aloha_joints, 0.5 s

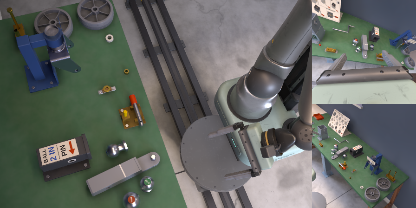R joints -46 -17 20 137 -54 61 -103, 299 203 336, 77 -19 -61, 11 -90 42, 110. Torso joints 502. Base. Camera 600 380 1239, -19 -37 -91, -94 32 6
[-0.807, -0.295, 0.347, 2.394, -0.948, 1.068, -1.801, 1.00, 0.502, 0.000, 0.000, 0.000]

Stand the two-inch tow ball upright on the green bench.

[-0.516, -0.010, 0.410, 2.165, -0.821, 1.103, -2.031, 1.00, 0.502, 0.000, 0.000, 0.000]
